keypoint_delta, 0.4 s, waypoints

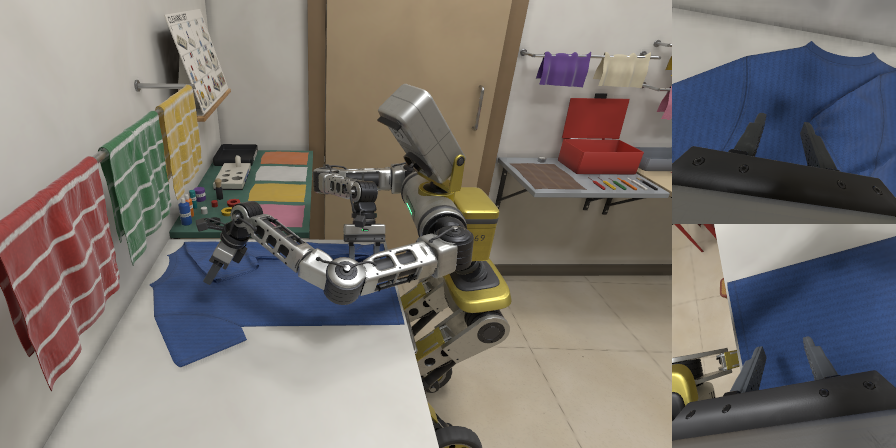R 91 675 990, 2 90 -43, -100 1 -4, 53. L -312 664 938, -51 86 5, 8 0 100, 49. Base. Camera 1526, 1 48 88, 100 -2 0

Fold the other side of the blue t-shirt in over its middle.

R530513437495491481509491481 L493505402503506497512506487 B500500500
